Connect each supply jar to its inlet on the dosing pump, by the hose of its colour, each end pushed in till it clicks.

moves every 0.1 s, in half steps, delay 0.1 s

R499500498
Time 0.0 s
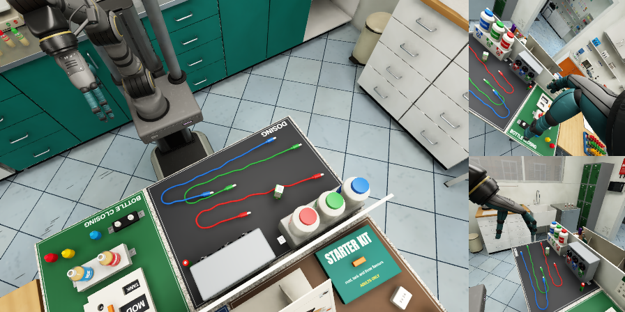C563 R420608345500600500542500409081t513490603i518589604m503590605e398618421

Rm500499500
Ri498500500m500484499
Ri496500500m500463488
Ri496500500m501452468
Ri497500500m502463463
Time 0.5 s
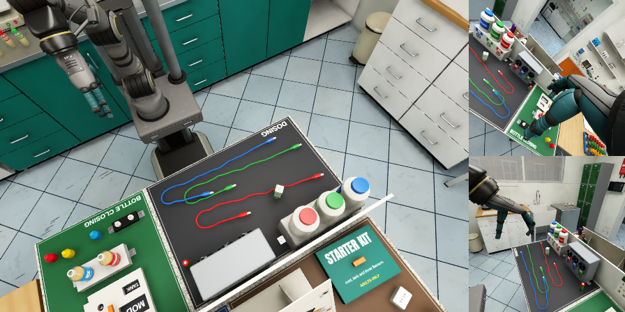C563 R420608345500600500542500409065t513490603i514589604m504545586e398618421

Rm501483472
Rm501496487
Rm500499494
Rm500500496
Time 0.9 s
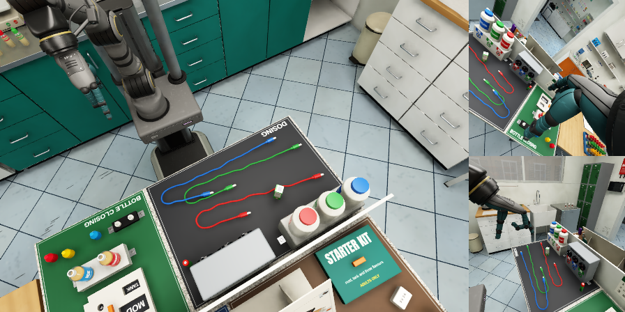C563 R420608345500600500542500409061t513490603i513589604m505537565e398618421

Rm500500497 B500503500
B501510500
B502519500
B502529500
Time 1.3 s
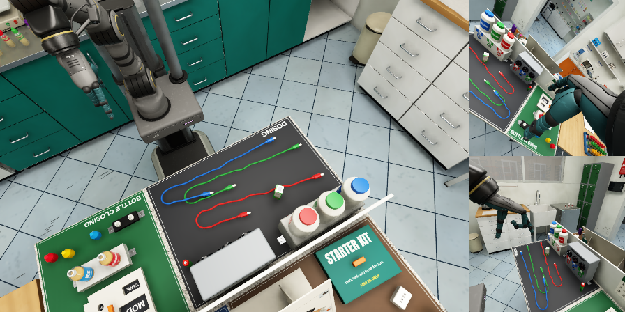C563 R424608347501600500542500409061t513489603i513589604m505537563e402618422

B503538500
B504547500
B504554500
B504559500
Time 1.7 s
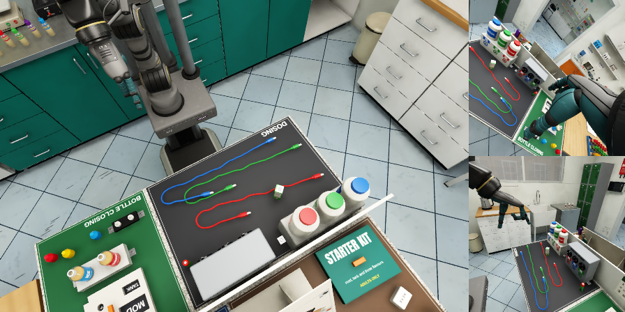C563 R445608355501600500542500409061t513489603i513589604m505537562e420618429

B505563500
B505567500
B505569501
B505569501
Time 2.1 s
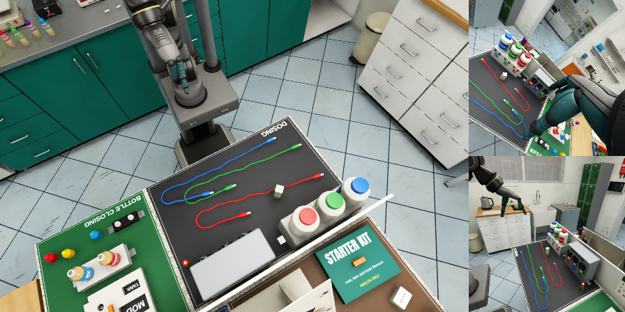C563 R469608364501600500542500409061t513489603i513589604m505537562e447618439

B506567500
B506565500
B505561500
B504556500
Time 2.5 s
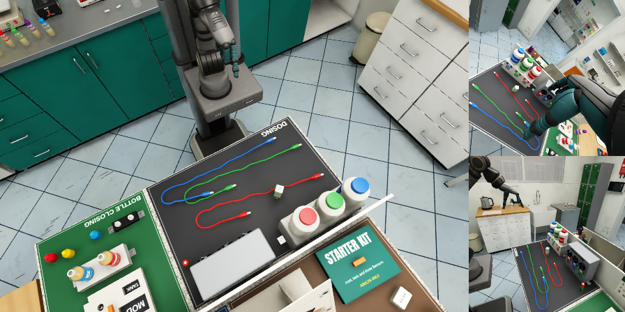C563 R499608375500600500542500409061t513489603i513589604m505537562e473618449

B504549500
B503541500
B503533500
B502524500
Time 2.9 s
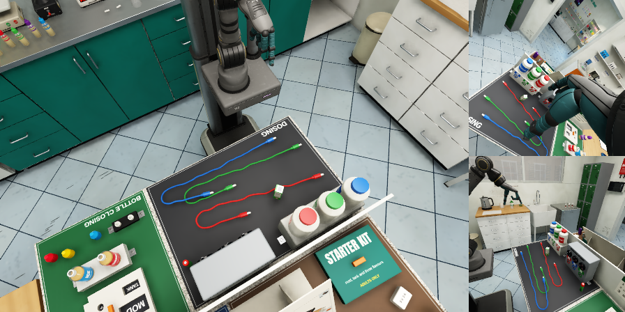C563 R514608380500600500542500409061t513489603i513589604m505537562e491618455

B501514500
hold
hold
hold
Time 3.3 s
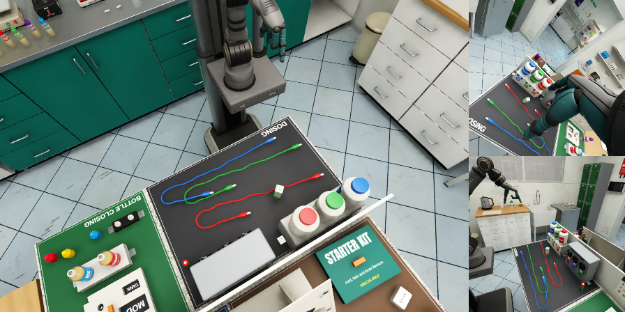C563 R516608381501600500542500409061t513489603i513589604m505537562e494618457

hold
hold
R499500498
hold
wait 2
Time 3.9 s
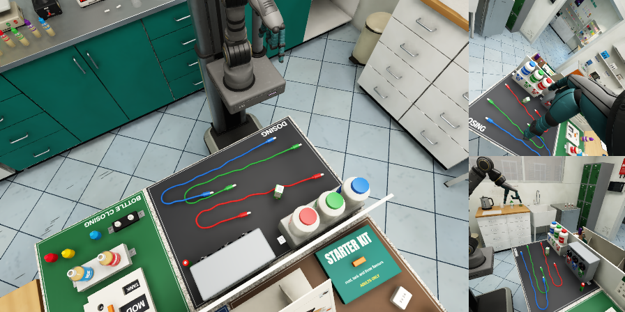C563 R517608381500600500542500409061t513489603i513589604m505537562e494618457

hold
R499500496
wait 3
R500526478501504497500t500503501i500498501
R501554457500510496500t500508501i500492501
R501584435501516491500t500511501i500489501
R500602423499522487500t500512500i500488500
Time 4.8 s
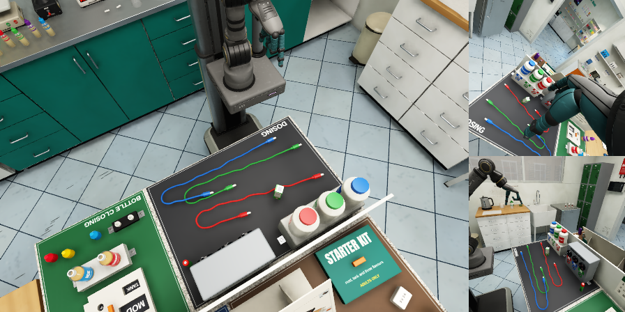C563 R517612377502600500539499408053t513494604i513583606m505537562e493617458

R499614415500528483500t500511500
R498618411499532481500t500511500i500492499
R498622411500536478500t500507500
R499624413500538478500t500502500i500498500
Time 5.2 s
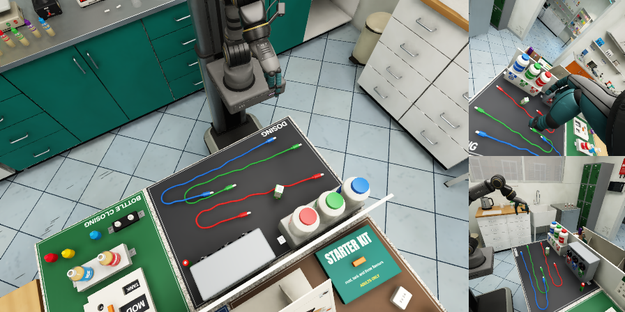C563 R517630364511599500525497403034t513508605i513572605m505537562e493617459

R499626415500540478500t500512499i500488499m500500499
R498626417500540477500t500501500i500498500m501500500
R498626417500540477500t500508499i500491499m500500499
R499628419500540477500t500496500i500504500m500500501
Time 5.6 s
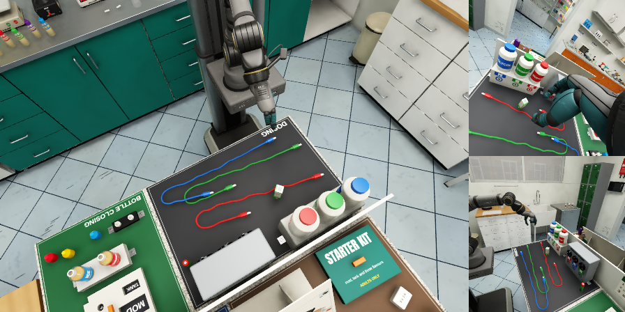C563 R518652349524597496501496400024t513514604i513564605m506537562e494618454

R500630421500540478500
R498630423500538478500
R498630423501534480500
R499628425499530481500
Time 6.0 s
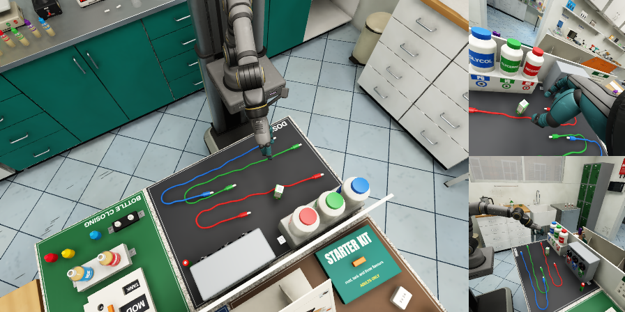C563 R518673337534594491480498402028t513512604i513567605m505537563e497620444

R501620429499526485500
R500602440500520489500
R499570460500512494500
hold
